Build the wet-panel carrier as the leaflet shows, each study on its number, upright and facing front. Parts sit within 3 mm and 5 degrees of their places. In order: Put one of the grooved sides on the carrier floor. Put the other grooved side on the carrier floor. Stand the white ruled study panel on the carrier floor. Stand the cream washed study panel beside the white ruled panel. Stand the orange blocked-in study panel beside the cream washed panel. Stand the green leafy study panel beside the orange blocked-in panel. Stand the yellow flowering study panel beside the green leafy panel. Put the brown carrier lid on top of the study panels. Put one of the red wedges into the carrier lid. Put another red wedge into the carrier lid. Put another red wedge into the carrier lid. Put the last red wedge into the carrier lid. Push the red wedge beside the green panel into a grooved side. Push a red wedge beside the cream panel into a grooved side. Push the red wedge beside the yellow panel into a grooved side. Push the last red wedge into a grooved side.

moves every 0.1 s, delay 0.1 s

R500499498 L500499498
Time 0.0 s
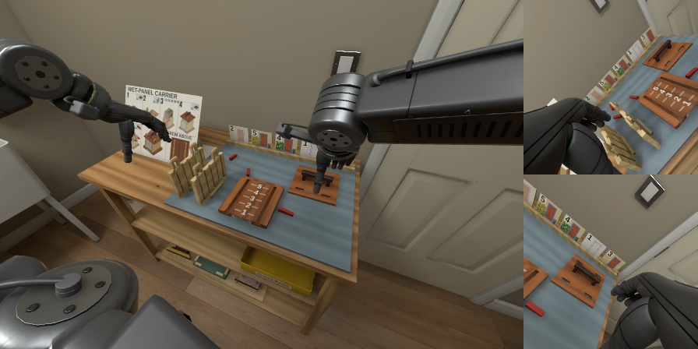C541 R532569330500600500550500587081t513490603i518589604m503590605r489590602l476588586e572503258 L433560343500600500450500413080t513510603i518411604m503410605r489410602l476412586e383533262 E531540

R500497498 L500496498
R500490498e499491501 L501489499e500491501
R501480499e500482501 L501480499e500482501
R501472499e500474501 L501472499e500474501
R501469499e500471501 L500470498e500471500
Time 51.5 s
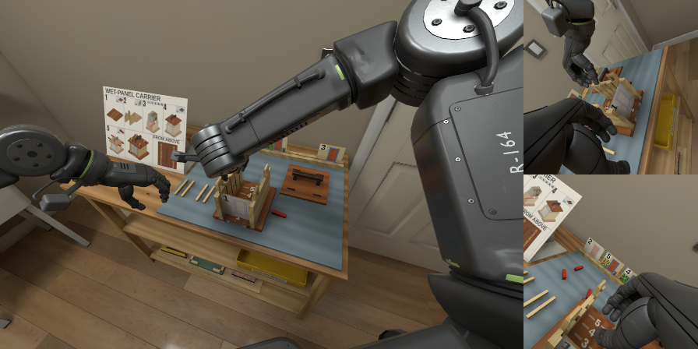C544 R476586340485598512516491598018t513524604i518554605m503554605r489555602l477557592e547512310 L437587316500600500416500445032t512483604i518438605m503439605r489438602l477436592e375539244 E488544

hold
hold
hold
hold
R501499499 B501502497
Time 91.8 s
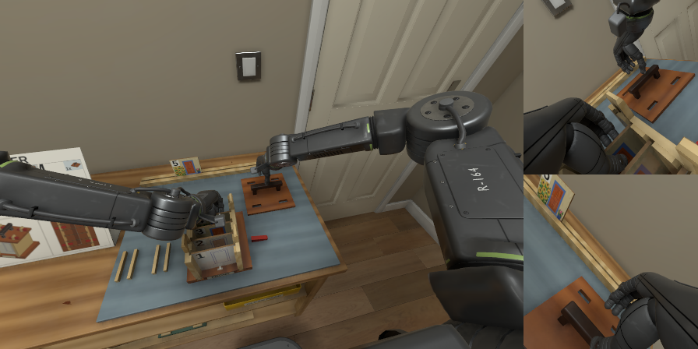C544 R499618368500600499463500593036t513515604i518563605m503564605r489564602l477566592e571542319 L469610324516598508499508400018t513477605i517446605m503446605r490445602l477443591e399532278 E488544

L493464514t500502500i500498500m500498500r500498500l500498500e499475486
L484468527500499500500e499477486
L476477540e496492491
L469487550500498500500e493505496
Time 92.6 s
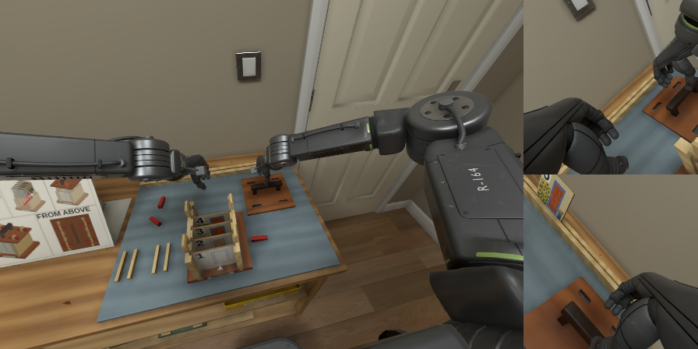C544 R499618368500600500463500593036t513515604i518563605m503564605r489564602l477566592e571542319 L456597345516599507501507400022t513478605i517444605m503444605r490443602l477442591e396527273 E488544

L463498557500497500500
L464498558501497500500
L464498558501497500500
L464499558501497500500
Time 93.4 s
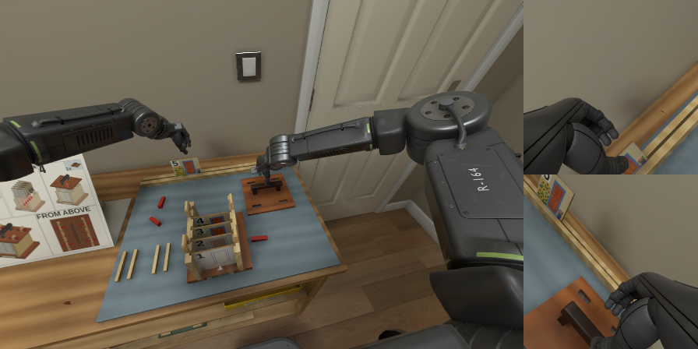C544 R499618368500600500463500593036t513515604i518563605m503564605r489564602l477566592e571542319 L432597382516598507506506400022t513478605i517444605m503444605r490443602l477442591e404541285 E488544

L492530512
L498522503
hold
hold
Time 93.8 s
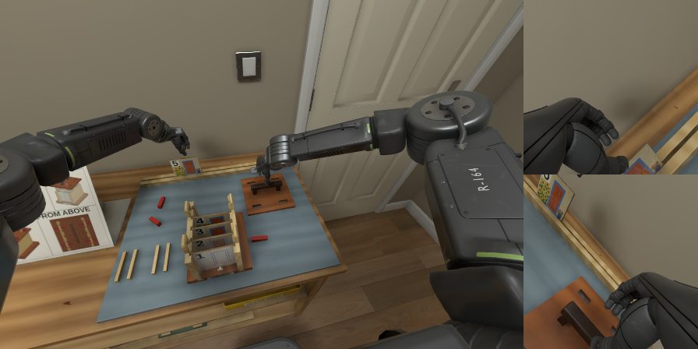C544 R499618368500600500463500593036t513515604i518563605m503564605r489564602l477566592e571542318 L428606388515599508508507401022t513478605i517444605m503444605r490443602l477442591e409549289 E488544

hold
hold
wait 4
L501499497
hold
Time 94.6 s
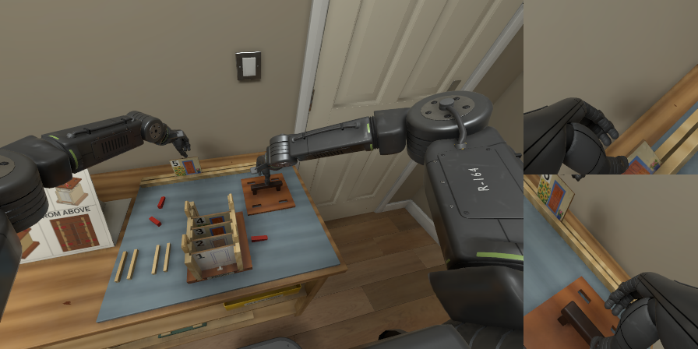C544 R499618368500600500463500593036t513515604i518563605m503564605r489564602l477566592e571542319 L428607388515599508508507401022t513478605i517444605m503444605r490443602l477442591e409549289 E488544

hold
hold
L500507499
L500516499499500500500
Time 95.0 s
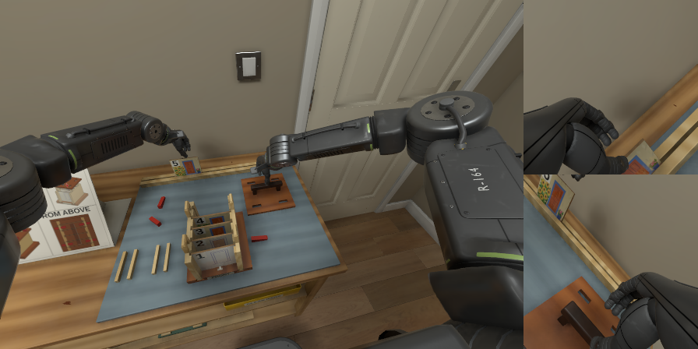C544 R499618368500600500463500593036t513515604i518563605m503564605r489564602l477566592e571542319 L428607388515599508508507401022t513478605i517444605m503444605r490443602l477442591e409549289 E488544

L500523499
L500524498
L500517498
hold
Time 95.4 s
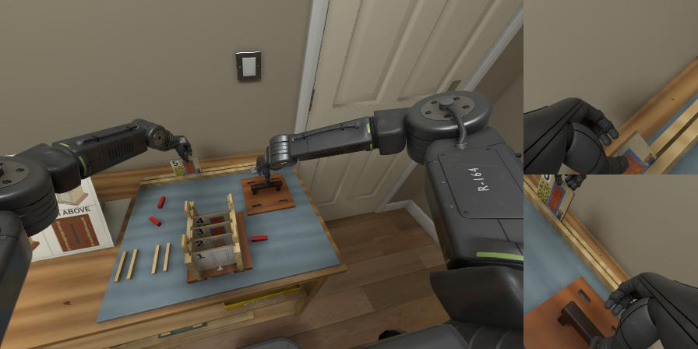C544 R499618368500600499463500593036t513515604i518563605m503564605r489564602l477566592e571542318 L428615388515599507508506400022t513478605i517444605m503444605r490443602l477442591e410554290 E488544

hold
Lt500496500i500502500m500503500r500503500l500502500
Lt500494500i500504500m500505500r500505500l500505500
Li500504500r500505500
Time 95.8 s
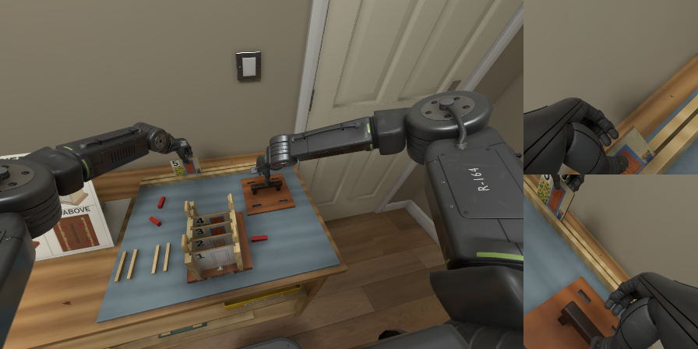C544 R499618368500600500463500593036t513515604i518563605m503564605r489564602l477566592e571542319 L428615388515599507508506400019t513477605i517444605m503445605r490444602l477442591e410554290 E488544

Lt500495500i500505500m500505500r500505500l500504500
Lt500495500i500505500m500505500r500505500l500504500
Li500505500m500505500r500505500l500504500
Lt500495500i500505500m500505500r500505500l500504500
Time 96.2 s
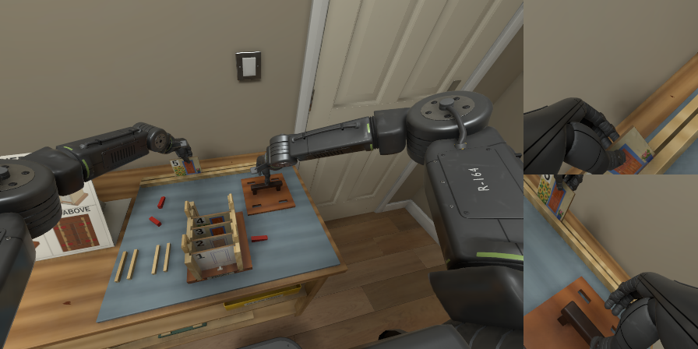C544 R499618368500600500463500593036t513515604i518563605m503564605r489564602l477566592e571542319 L428615388515599507508506400006t513470605i517451605m503452605r490451602l477449592e410554290 E488544

Lt500495500i500505500m500505500r500505500l500504500
Lt500495500i500505500m500505500r500505500l500504500
Lt500497499i500502499m500500499r500505500l500507500
Lt500491497i500504498m501501499
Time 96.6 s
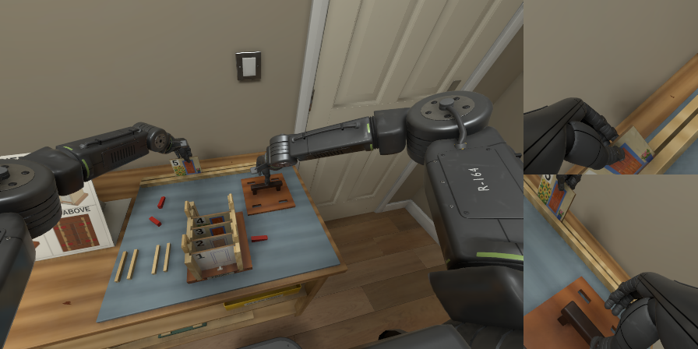C544 R499618368500600500463500593036t513515604i518563605m503564605r489564602l477566592e571542319 L428615388515599507508506400001t513468605i518454606m503456606r490457603l477454592e410554290 E488544

Lt501486494i500506497m501502498
Lr500503499
Lt501486495i499509497m500504499l500502500
Lm500504498r501504498
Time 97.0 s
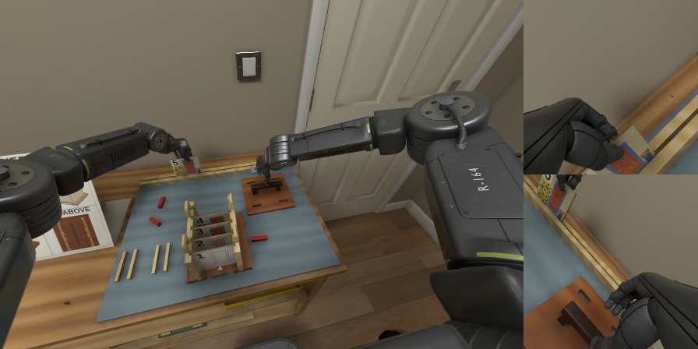C544 R499618368500600499463500593036t513515604i518563605m503564605r489564602l477566592e571542318 L428615388515599507508506400000t513466604i518453606m504455605r489458603l477458592e410554290 E488544

hold
hold
L500490498
L500480498
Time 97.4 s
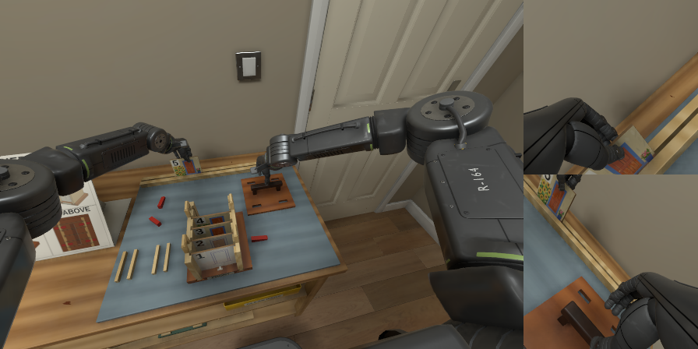C544 R499618368500600500463500593036t513515604i518563605m503564605r489564602l477566592e571542319 L428615388515599507508506400000t513467605i517454606m504456605r490458602l477459592e410554290 E488544

L502468496
L504460492e494474494
L511457481t501486494m500503499r500502499
L518456470501500500500
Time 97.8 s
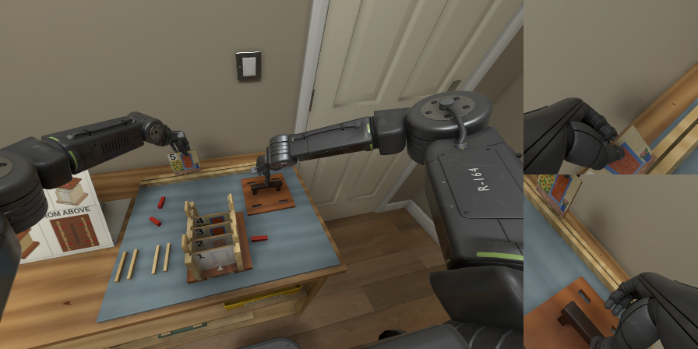C544 R499618368500600499463501593036t513515604i518563605m503564605r489564602l477566592e572542318 L429604387515599507508506401000t514467605i517454606m504456605r490459602l477459592e408547288 E488544

L526459459
L531462451
L533465447e485459474
L534466445500501499500e488461474
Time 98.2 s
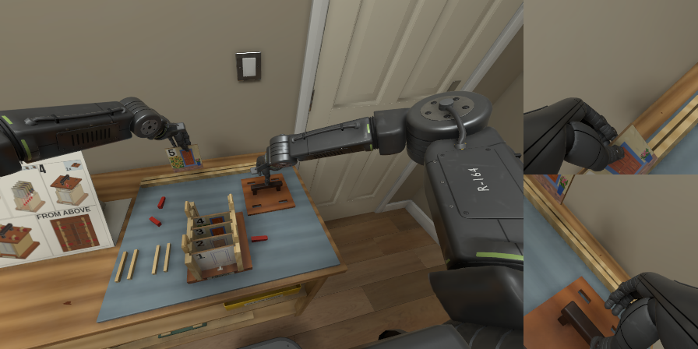C544 R499618368500600499463501593036t513515604i518563605m503564605r489564602l477566592e571542319 L438592374515599509508508401000t514467604i517454606m503456605r490459602l477459592e401532280 E488544

L535466445
L535466445
L535466445500501500500
L535465445e498472478
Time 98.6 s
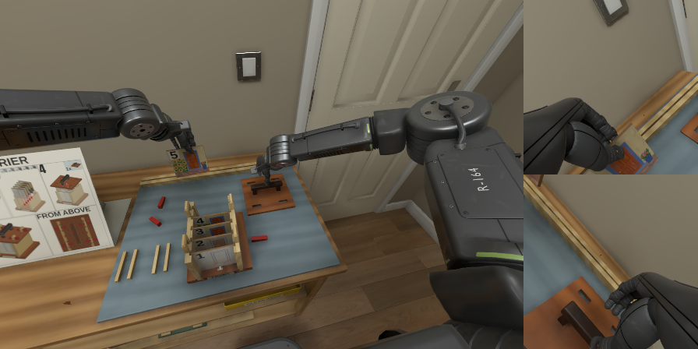C544 R499618368500600499463501593036t513515604i518563605m503564605r489564602l477566592e571542319 L450581357516598509508508401000t514467604i517454606m503456605r490459602l477459592e398521272 E488544

L535465445e501472478
L535467445e503473479
L534474447500501500500e505477483
L531484451e506481488
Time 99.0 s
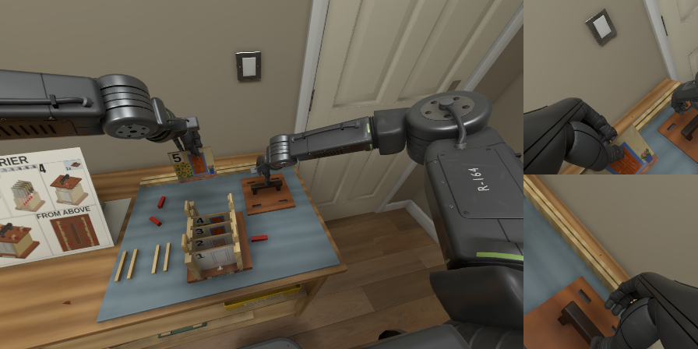C544 R499618368500600499463501593036t513515604i518563605m503564605r489564602l477566592e571542319 L461570340515598510507509401000t514467604i517454606m503456605r490459602l477459592e399512265 E488544

L522501464t499486495m500502499
L513514479
L506516490
hold
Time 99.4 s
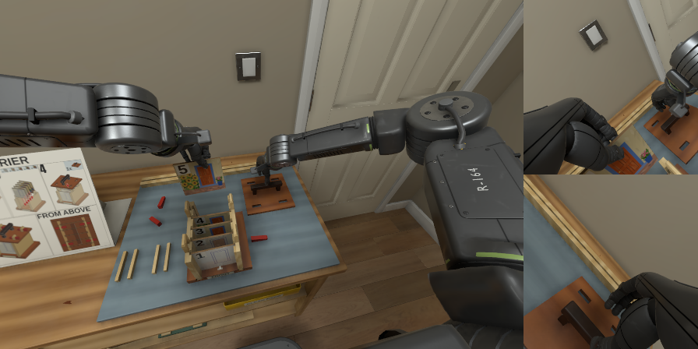C544 R499618368500600500463500593036t513515604i518563605m503564605r489564602l477566592e571542319 L466572332515598510506509401000t513467605i517454606m503456605r490459602l477459592e399510264 E488544

hold
hold
hold
hold
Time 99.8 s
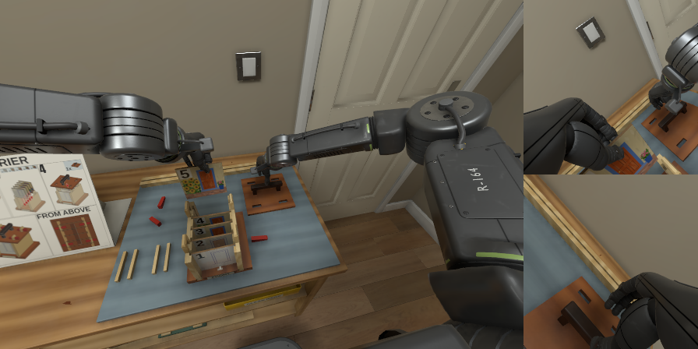C544 R499618368500600500463500593036t513515604i518563605m503564605r489564602l477566592e571542319 L467573331515598510506509401000t513467605i517454606m503456605r490459602l477459592e399511264 E488544

hold
hold
L500500500
L500500500
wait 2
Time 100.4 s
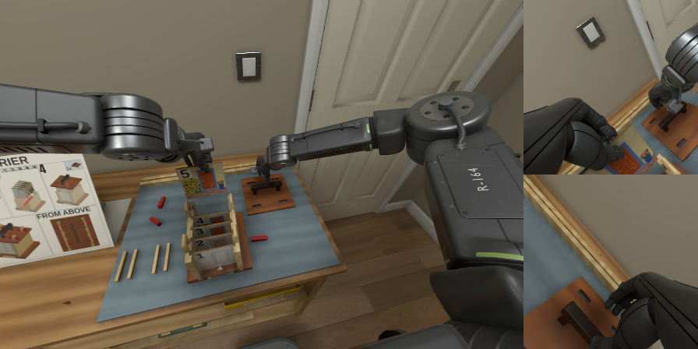C544 R499618368500600500463500593036t513515604i518563605m503564605r489564602l477566592e571542319 L467574331516598510506509401000t513467605i517454606m503456605r490459602l477459592e400511264 E488544

hold
L501505499500500502500
L502510500500501503500
L503515500500502504500
L504517500500502505500
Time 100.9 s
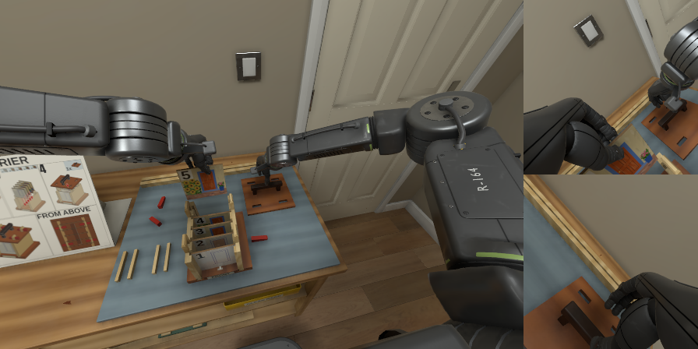C544 R499618368500600500463500593036t513515604i518563605m503564605r489564602l477566592e571542319 L467576332514599509506509401000t513467605i517454606m503456605r489459602l477459592e400511265 E488544

L504518500500502505500
L504518500500501505500i500510496e511502512
L503517500e509503510
L502515499500501502500
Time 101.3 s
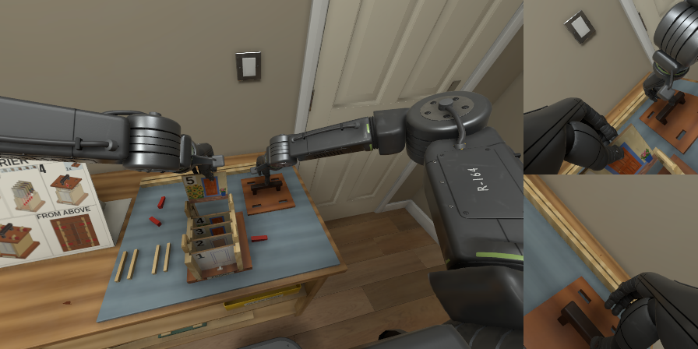C544 R499618368500600500463500593036t513515604i518563605m503564605r489564602l477566592e571542319 L468581332509599509503509400000t513467605i518454606m503456605r489459602l477459592e403512269 E488544

L503510499
L503507499
L501503499500500498500
L498502499501500495500
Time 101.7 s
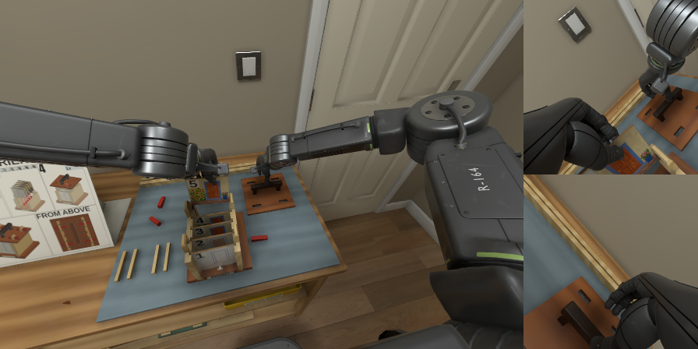C544 R499618368500600500463500593036t513515604i518563605m503564605r489564602l477566592e571542319 L469585332508599509502509400000t513467605i519454606m503456605r489458602l477459592e404513271 E488544

L495501498502500493500
L493502497502500493500
L493505497501500495500
L495507498
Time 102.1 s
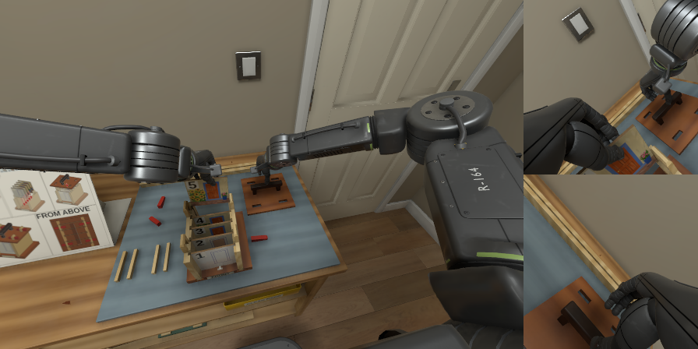C544 R499618368500600500463500593036t513515604i518563605m503564605r489564602l477566592e571542319 L468585332514598510503510401000t513467605i519454606m503456605r489459602l477459592e401516270 E488544

L497507498
hold
hold
hold
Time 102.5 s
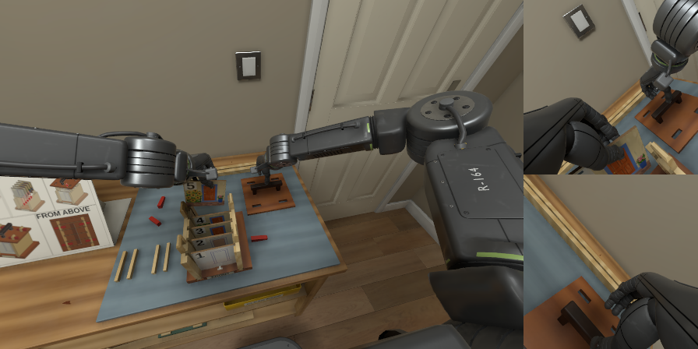C544 R499618368500600499463500593036t513515604i518563605m503564605r489564602l477566592e571542319 L467587332516598510503510401000t513467605i519454606m503456605r489459602l477459592e399518270 E488544

L500500499
hold
L500497499
L500491499
L500485499t500486495i498510496m500501500
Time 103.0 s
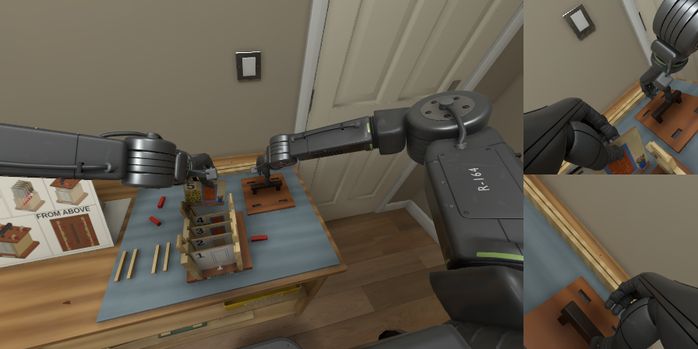C544 R499618368500600499463500593036t513515604i518563605m503564605r489564602l477566592e571542319 L467587332516598510503510401000t513467605i519454606m503456605r489459602l477459592e399517269 E488544

L500481499e501489493
L500479499e502488492
L500478499e502488492
L500478499e501490492
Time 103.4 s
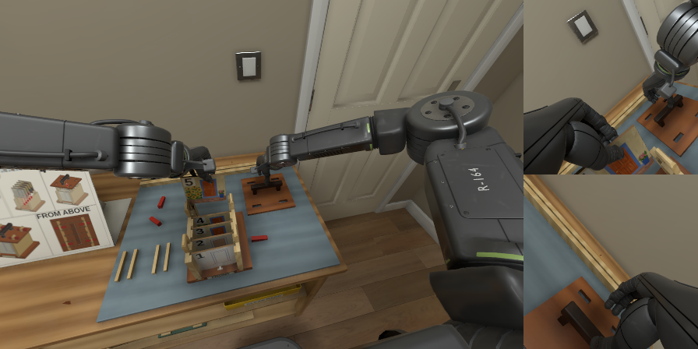C544 R499618368500600500463500593036t513515604i518563605m503564605r489564602l477566592e571542319 L467581332516598510503510401000t513467605i517454606m503455606r489458602l477459592e399514267 E488544

L500479499e501491493
L500483499
hold
hold
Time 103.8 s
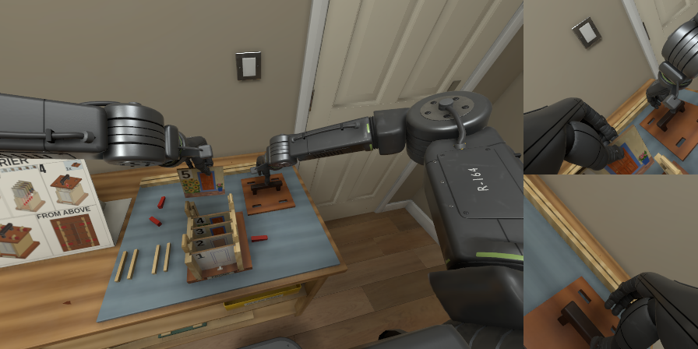C544 R499618368500600499463500593036t513515604i518563605m503564605r489564602l477566592e571542319 L467575332516598510503510401000t513467605i517454606m503455606r489458602l477459592e399512265 E488544

hold
hold
L500498498500499497500
L500496498500498495500
L500495498499498493500
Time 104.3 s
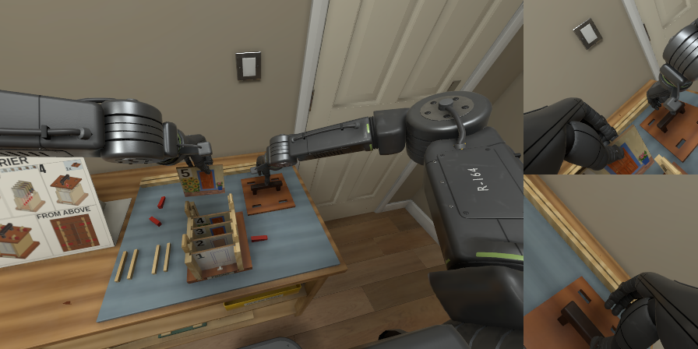C544 R499618368500600499463500593036t513515604i518563605m503564605r489564602l477566592e571542319 L467575332518598511504510401000t513467605i517454606m503455606r489458602l477459592e398512264 E488544

L499495499499498493500
hold
hold
hold
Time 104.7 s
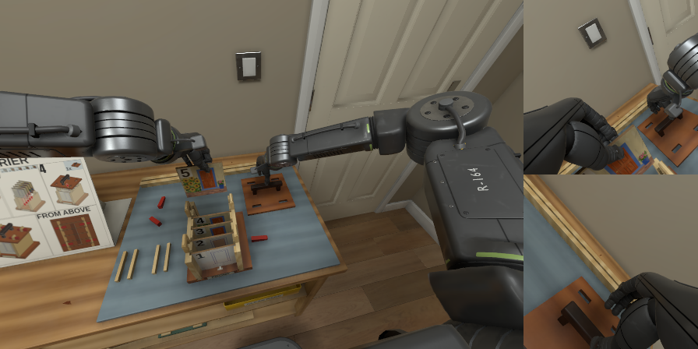C544 R499618368500600500463500593036t513515604i518563605m503564605r489564602l477566592e571542319 L467574332523597510506509401000t513467605i517454606m503455606r489458602l477459592e397513263 E488544

hold
hold
hold
L501499498
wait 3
L502505499500500501500
L503511499499500502500
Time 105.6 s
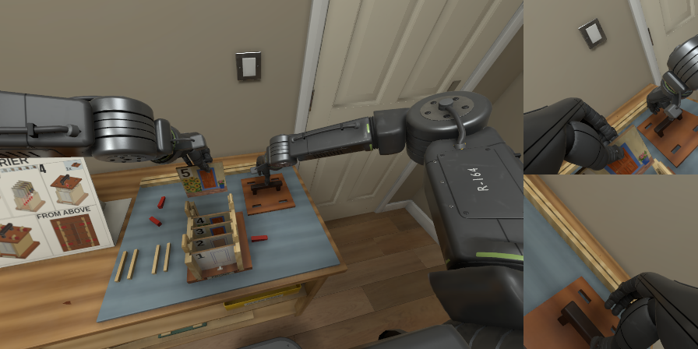C544 R499618368500600500463500593036t513515604i518563605m503564605r489564602l477566592e571542319 L467574332524597510507509401000t513467605i517454606m503455606r489458602l477459592e397513263 E488544

L503516499499500504500
L504518499499500505500
L504518500499500505500
L504518500499500505500e511501512
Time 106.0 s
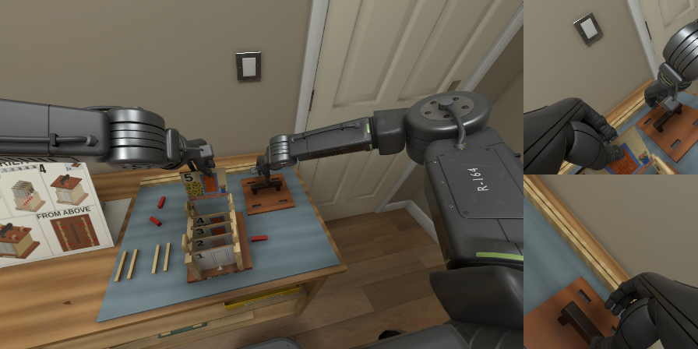C544 R499618368500600500463500593036t513515604i518563605m503564605r489564602l477566592e571542319 L468579332519598509506508400000t513467605i517454606m503455606r489458602l477459592e399514267 E488544

L502517500e508503510
L502515499e505504508
L503510499m500503499e503504507
L503506499
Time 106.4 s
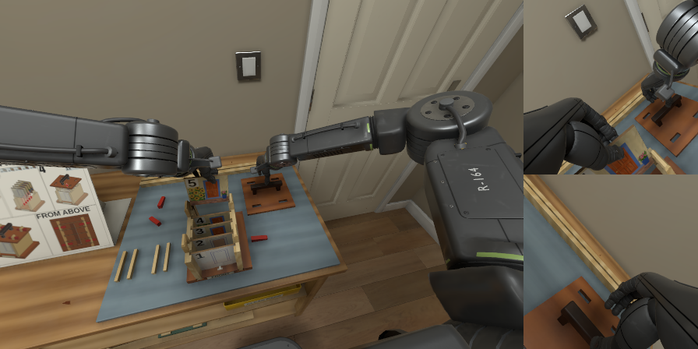C544 R499618368500600500463500593036t513515604i518563605m503564605r489564602l477566592e571542319 L468584332516598508506507400000t513467605i517454606m503456606r489458602l477459592e401514269 E488544

L501503499500500498500
L498502498501500495500
L495502497501500493500
L493502497502500493500
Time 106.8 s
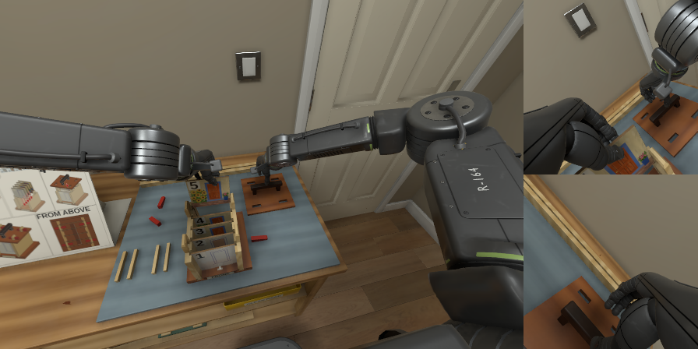C544 R499618368500600500463500593036t513515604i518563605m503564605r489564602l477566592e571542319 L469585332519598508506507400000t513467605i517454606m503456606r489458602l477459592e401516270 E488544

L493504498501500495500
L495507498
hold
hold
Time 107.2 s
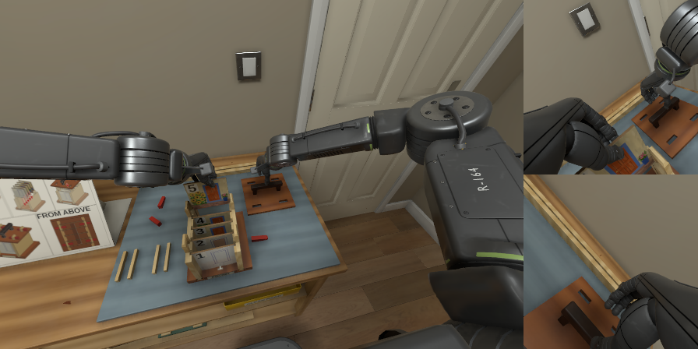C544 R499618368500600500463500593036t513515604i518563605m503564605r489564602l477566592e571542319 L467587332524597509506508401000t513467605i517454606m503456606r489458602l477459592e396520269 E488544

L500501499
hold
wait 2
L500506499
L500514499
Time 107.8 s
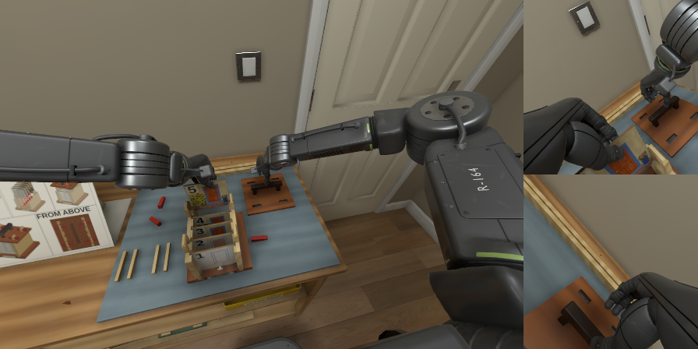C544 R499618368500600500463500593036t513515604i518563605m503564605r489564602l477566592e571542319 L467588332524597509506508401000t513467605i517454606m503456606r489458602l477459592e396520269 E488544

L500524499
L500531499e499518512
L500536499e500522514
L500537499e501524514
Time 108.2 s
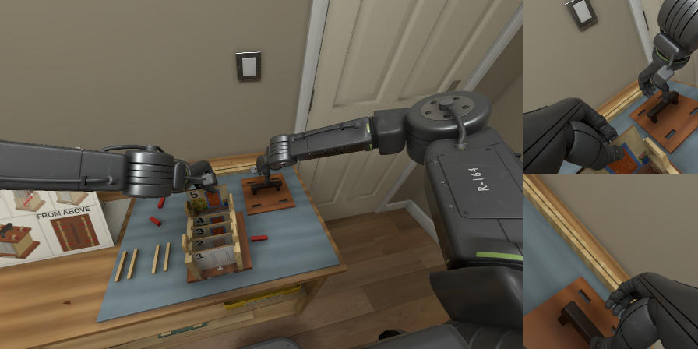C544 R499618368500600500463500593036t513515604i518563605m503564605r489564602l477566592e571542319 L467595332524597509506508401000t513467605i517454606m503456606r489458602l477459592e396526272 E488544

L500536499500501500500e500525513
L500533499e500524511
L500526499e501519509
L500519499t499490496i500508497m501502499r500501500
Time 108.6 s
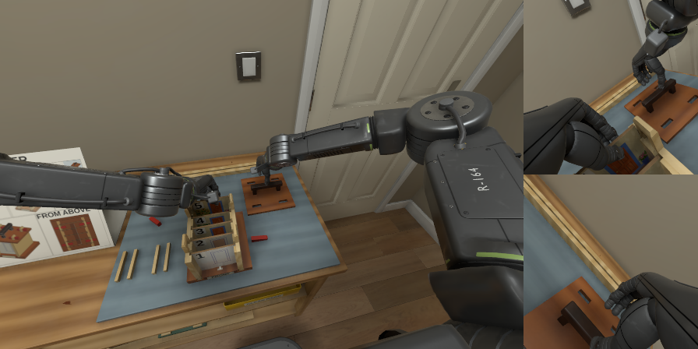C544 R499618368500600500463500593036t513515604i518563605m503564605r489564602l477566592e571542319 L467607332524597509506508400000t513467605i517454606m503456606r489458602l477459592e396533276 E488544

L500510499t500496499i500503499m500501500
L500505498t500501500i500499500m500499500r500499500l500499500
Lt500501500i499498500l500498500
Lt500502500i500498500m500498500r500497500l500497500
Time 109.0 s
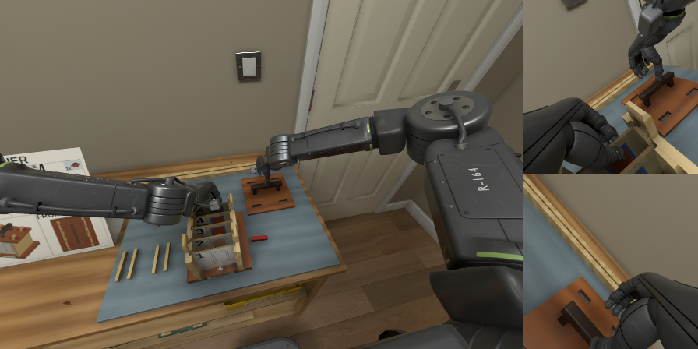C544 R499618368500600500463500593036t513515604i518563605m503564605r489564602l477566592e571542319 L467611332524597509506508400002t513469605i518453606m503455606r489458603l477459592e396535277 E488544

Lt500502500i500498500m500497500r500497500l500497500
Lt500505500i500495500m500493500r500493500l500495500
Lt500507500i500493500m500491500r500491500l499490500
Lr500493499l499489500
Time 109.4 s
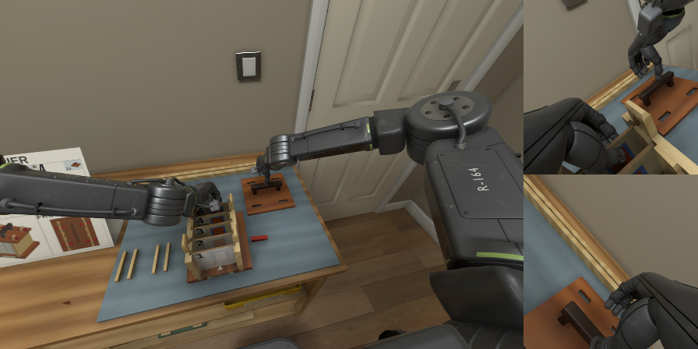C544 R499618368500600500463500593036t513515604i518563605m503564605r489564602l477566592e571542319 L467611332524597509506508400007t513471605i517451606m503452606r489454603l477456592e396535277 E488544

Li500497500r500494500
Lr500496500l500495500
Lm501500499
hold
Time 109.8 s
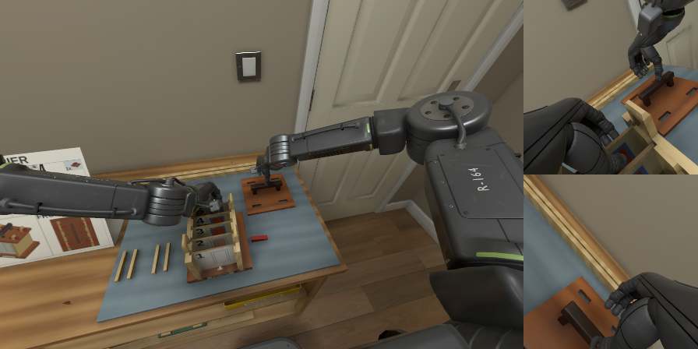C544 R499618368500600500463500593036t513515604i518563605m503564605r489564602l477566592e571542319 L467611332524597509506508400019t513476605i517445606m503445606r489445602l477444592e396535277 E488544

Ll500499500
hold
hold
R501509498 L500490500
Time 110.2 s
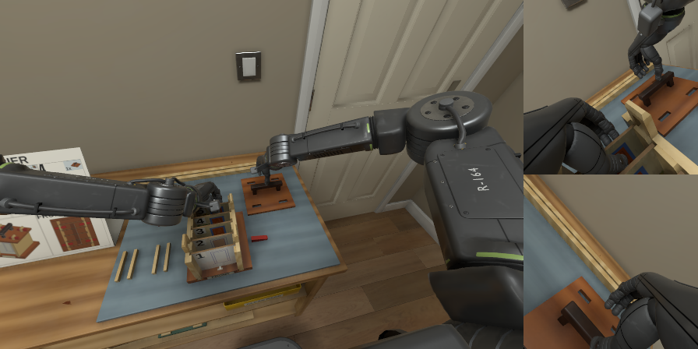C544 R499618368500600500463500593036t513515604i518563605m503564605r489564602l477566592e571542319 L467611332524597509506508400019t513477605i517445606m504445605r489445602l477443592e396535277 E488544

R501518498501500500500 L500479501
R501525498 L500467502
R501525499t500503500i500498500m500497500r500498500l500498500 L500460501e502471488
R501519499t500505500i500495500m500495500r500495500l500496500 L496454497500504501500e498466480
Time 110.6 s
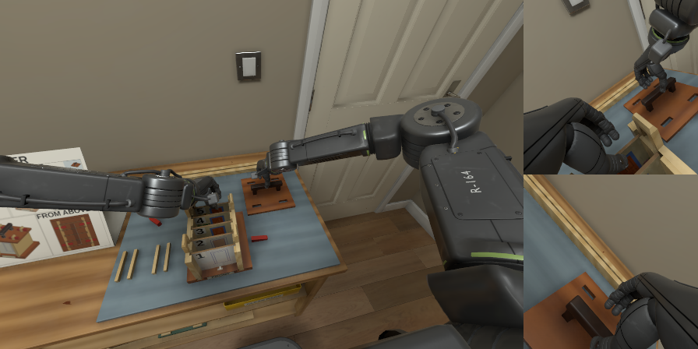C544 R499625368500600500463500593035t513515604i518563605m503563605r489564602l477566592e571546320 L467603332524597509506508400019t513477605i517445606m504445605r489445602l477443592e396530274 E488544

Rm500495500 L491451490500509502500t500501499i500498499m500498500r500498500l500498500e492466471
Rt500504500i500495500m500495500r500495500l500496500 L483455478499519505500t500502499i500497499m500497500r500497500l500497500e476480459
Rt500503500i500495500m500495500r500495500l500496500 L475463466499527507500i500497500e464497450
Rt500503500m500495500l500496500 L470473457499534509500e458510445
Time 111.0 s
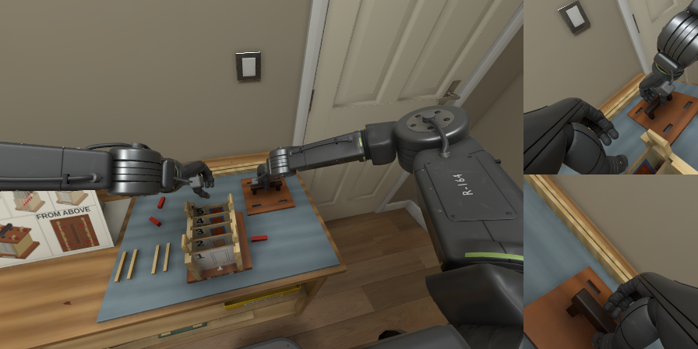C544 R499628368500600500463500593024t513520604i518557605m503557605r489558602l477561592e570548320 L462588327521598505489507401022t513478604i517443605m504443605r489442602l477441592e390522263 E488544

Rt500503500i500495500m500495500r500495500l500495500 L467483453500537509500e459523445
Rt500504500i500495500m500495500r500495500l500495500 L467496452501538509500e463530448
R500499499i500495500m500495500l500494500 L468507453502538509500
Rt500499500i500495500m500494500r500495500l500494500 L469517453502538509500
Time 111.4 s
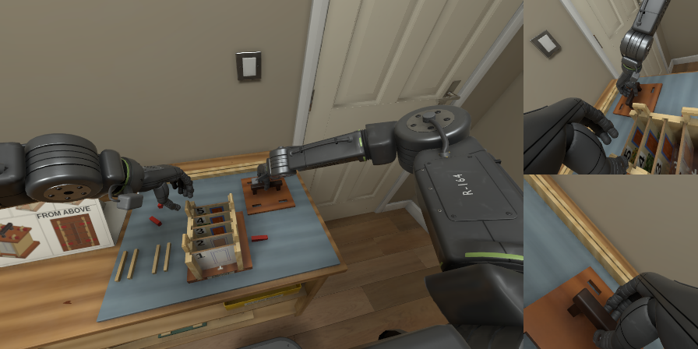C544 R500627368500600500463500593017t513523604i518552605m503551606r489553602l477555592e571548320 L453585314513599499455505411024t513479604i517442606m504442605r489442602l477440592e381527249 E488544

Ri499500500m500494500r500495500l500494500 L470523454503537509500
Rt500508499i499496499m500498499r500493500l500493500 L474523460502532508500
Rt502525492i499490496m500496497 L480520467502526507500
Rt504537483i499482492m501493495 L488513479501517504500e494520484
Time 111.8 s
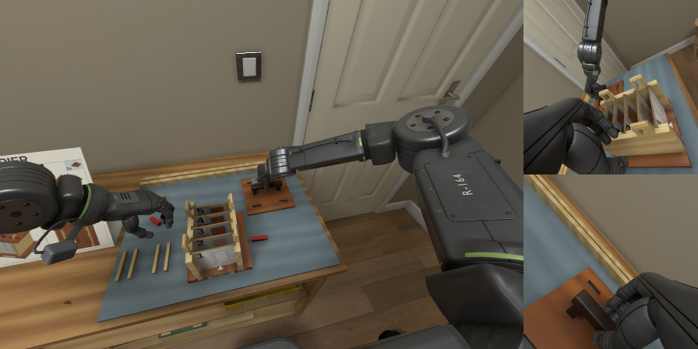C544 R500627368500600500463500593014t513523605i517550605m503549606r489546602l476547592e571548320 L443592300502600500423502437024t513479604i517442606m504442605r489442602l477440592e372541232 E488544

Rt505538480i499480491m501490495r501494497 L494507489
Ri500478489m501488494r501493497l500499500
Rt504536481
hold
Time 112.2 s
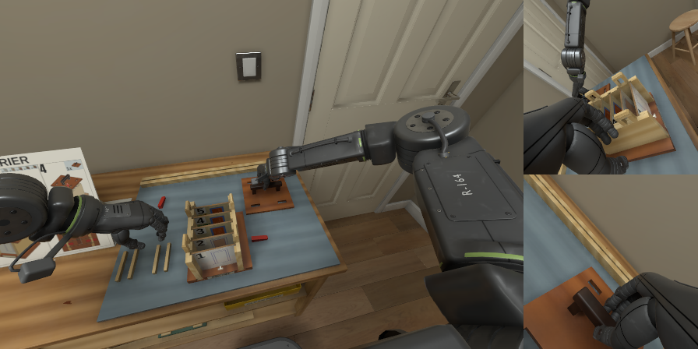C544 R499628368500600500463500593011t515525604i518550605m504548605r489546602l476545592e570548320 L441594297501600500418501443024t513479604i517442606m504442605r489442602l477440592e371544230 E488544

Ri498478490
hold
L501500499
R502500499
hold
Rt501536480m500489495
